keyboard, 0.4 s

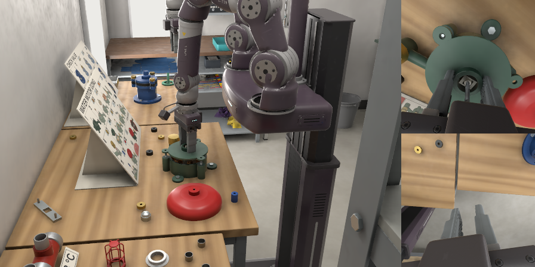R -99 382 1583, 0 100 1, -38 -1 92, 23. L -45 599 1167, 0 100 1, 48 1 -88, 43. Base. Camera 1545, 0 43 90, 100 1 0

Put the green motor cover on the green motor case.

L> f5 x10
